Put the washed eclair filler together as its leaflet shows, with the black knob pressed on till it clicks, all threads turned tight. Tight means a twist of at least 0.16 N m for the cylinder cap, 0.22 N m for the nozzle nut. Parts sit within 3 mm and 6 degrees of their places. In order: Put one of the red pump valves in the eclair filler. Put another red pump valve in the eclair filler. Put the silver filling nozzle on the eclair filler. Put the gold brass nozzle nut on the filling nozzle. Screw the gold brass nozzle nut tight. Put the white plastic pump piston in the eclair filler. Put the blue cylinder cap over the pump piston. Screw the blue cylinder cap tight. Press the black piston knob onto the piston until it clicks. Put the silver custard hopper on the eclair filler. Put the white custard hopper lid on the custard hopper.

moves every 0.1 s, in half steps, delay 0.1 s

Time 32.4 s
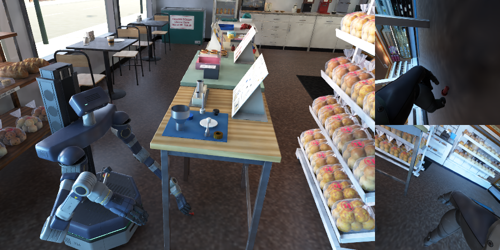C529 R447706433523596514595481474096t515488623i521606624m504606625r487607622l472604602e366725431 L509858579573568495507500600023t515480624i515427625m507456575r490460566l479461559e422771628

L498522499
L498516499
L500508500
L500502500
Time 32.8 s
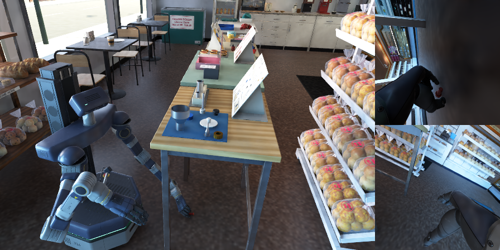C529 R447706433523596514595481474096t515488623i521606624m504606625r487607622l472604602e366725431 L509863579573568495507500600023t515480624i515427625m507456575r490460566l479461559e424772624

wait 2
Lt500496501i500505500
hold
Lt500496500i500506500
Lt500494500i500506500
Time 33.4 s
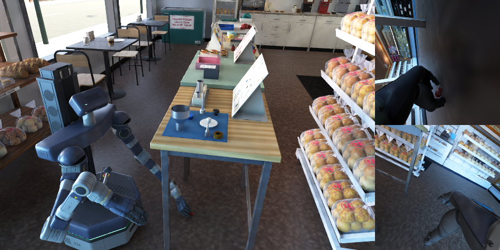C529 R447706433523596514595481474096t515488623i521606624m504606625r487607622l472604602e366725431 L509863579573568495507500600020t514478625i515429626m507456575r490460566l479461559e424772623

Lt500494500i500506500
Li501506500
Lt501495500i501507500
Lt501495500i501507500
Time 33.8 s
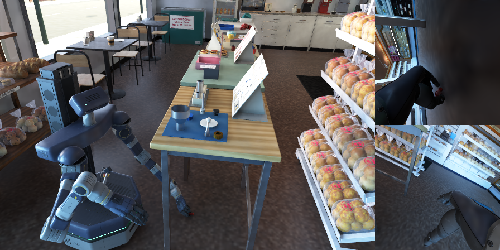C529 R447706433523596514595481474096t515488623i521606624m504606625r487607622l472604602e366725431 L509863579573568495507500600011t514472625i515435626m507456575r490460566l479461559e424772623

Lt501494499i501508499
Lt500495500i501509499
Lt500495500i501508499
Lt499500500i501504499
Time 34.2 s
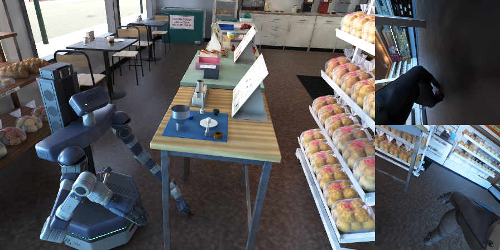C529 R447706433523596514595481474096t515488623i521606624m504606625r487607622l472604602e366725431 L509863579573568495507500600003t515466624i516441626m507456575r490460566l479461559e424772623

Lt500496498i501507497m500500499r500500499
Lt501492497i502511496m500500497r500500497l501500497
hold
Lt501491498m500500497r500500497
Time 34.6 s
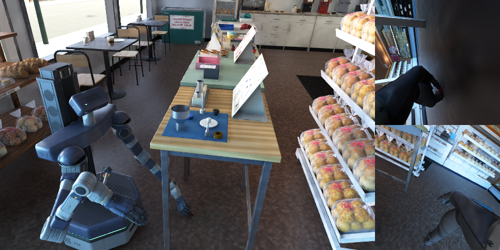C529 R447706433523596514595481474096t515488623i521606624m504606625r487607622l472604602e366725431 L509863579573568495507500600001t515466624i516442626m507456574r490460565l479461559e424772623

Lm500500497r500500497l501500497
Lm500500497
Lm500500497r500500497
L500494500m500500497r500500497l500500498
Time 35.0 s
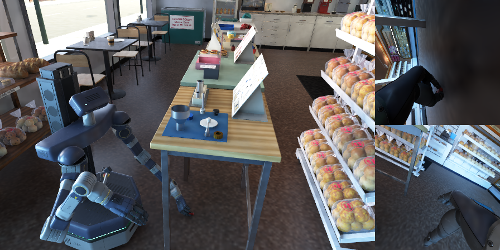C529 R447706433523596514595481474096t515488623i521606624m504606625r487607622l472604602e366725431 L509863579573568495507500600001t515465624i516442626m507456570r491460561l480461555e424772623

L502480501
L502458501t501493498i501508498m500500497r499499498l500499498
L502438501499500502500t501496498i501505498m500500497l500499499
L496422500500500504500m500500499r499498500l500499500
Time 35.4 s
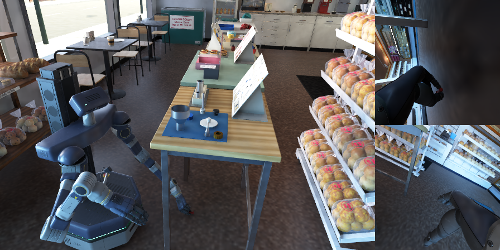C529 R447706433523596514595481474096t515488623i521606624m504606625r487607622l472604602e366725431 L509858579573568495507500600001t515465625i516443626m507456567r491460558l479460553e422771627

L485408499501498507500m500500501r500499501l500500501e509444597
L467404499500494513500t501495499i500504499m500500502r500499502l500500502e535412610
L445410497498490521500
L427420494497486528500t501494499i501506499
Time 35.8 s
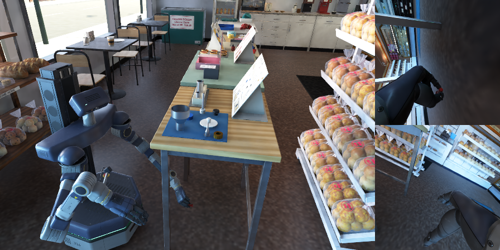C529 R447706433523596514595481474096t515488623i521606624m504606625r487607622l472604602e366725431 L506840579570572497505499600002t515466624i516443625m507456566r490459559l478460553e424759647

L414432492498484530500t501493498i501507498r500500499
L409444494499482533500i501508497m500500499l500500499
L405452492499480533500t500492498i501509497m500500498r500499498l500499498
L403458488497480532500t501491497m500500497r500499498
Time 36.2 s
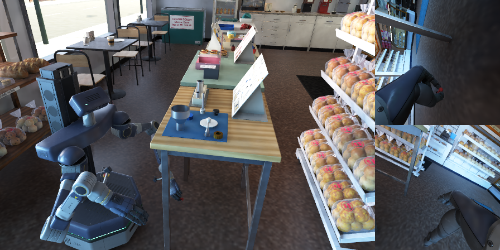C529 R447706433523596514595481474096t515488623i521606624m504606625r487607622l472604602e366725431 L488825578552585503493500600001t516466624i516443626m507456567r490459559l478460554e442730658

L401462483494482533500r500499498l500499498
L405466480492482532500m500499498r500499498
L405470478493482530500
L414474478493484528500e496498503
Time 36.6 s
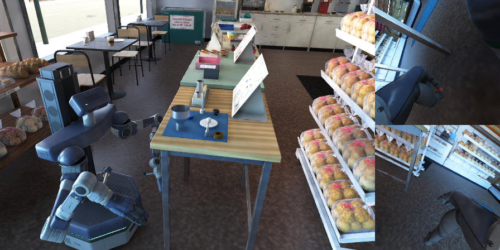C529 R447706433523596514595481474096t515488623i521606624m504606625r487607622l472604602e366725431 L466817575529595506478501598001t516465624i516443626m507456564r490457557l478458552e448718658

L427478480493486523500e486510509
L444482482495490518500t500493498i501508497e484516510
L462488487496494512500t500496499i501505498m500501501r500500501e485516508
L477492493496496507500m500501502r500501502l501501501e489508508
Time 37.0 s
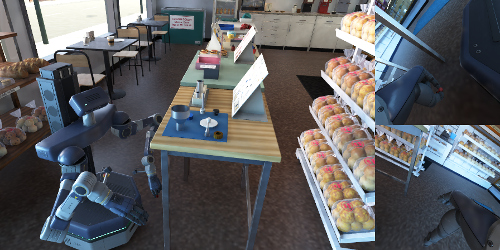C529 R447706433523596514595481474096t515488623i521606624m504606625r487607622l472604602e366725431 L449812571512599504468500595002t516465624i516443626m507455563r490457556l478458551e445719660

L490496497i501504499m500501503r500501503l501501502e496504503
Le501502498
L500500500
Lm500500502r500501501l500500501
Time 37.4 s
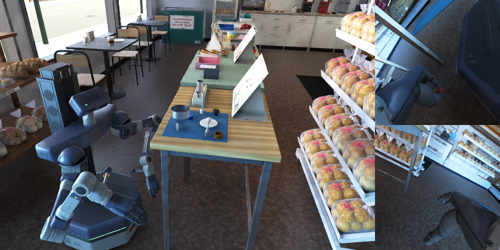C529 R447706433523596514595481474096t515488623i521606624m504606625r487607622l472604602e366725431 L446811570508600503466500594002t516466624i516442626m507456566r490458559l479459553e444721660

L500498500
R498494499e500494500 L500494500e503494499
R498486499e500488500 L500488500e501488498
R499480502e500480500 L500480500e501480498
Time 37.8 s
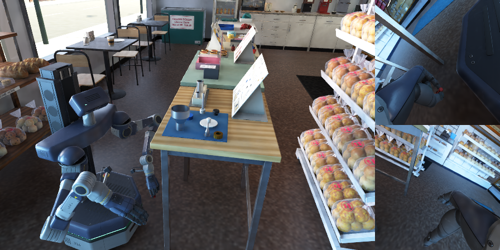C529 R447706433523596514595481474096t515488623i521606624m504606625r487607622l472604602e366725431 L446811570508600503466500594002t516466624i516442626m507456568r490459560l478459554e444720660

R499474502e500476500 L500474500e501476498
R499468502e500470500 L499470502e500470500
R499462502e502464501 L499464502e500464500
R499456502e502458501 L500456500e501458498
